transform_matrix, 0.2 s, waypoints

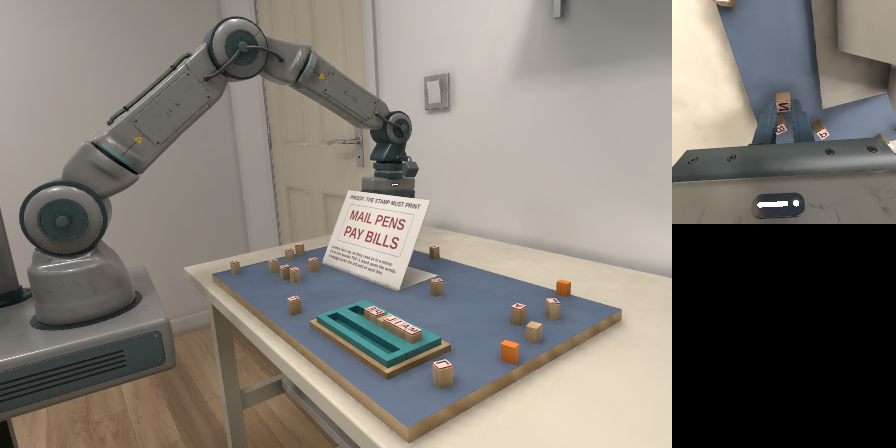R 647 -30 60, -10 1 -99, -99 2 10, 16. Base. Camera 109 -812 299, 46 86 -22, 87 -48 -7
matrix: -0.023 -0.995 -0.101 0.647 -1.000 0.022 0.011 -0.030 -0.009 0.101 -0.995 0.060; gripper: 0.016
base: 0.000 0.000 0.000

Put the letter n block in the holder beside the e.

matrix: -0.023 -0.995 -0.100 0.645 -1.000 0.022 0.012 -0.041 -0.009 0.100 -0.995 0.105; gripper: 0.000
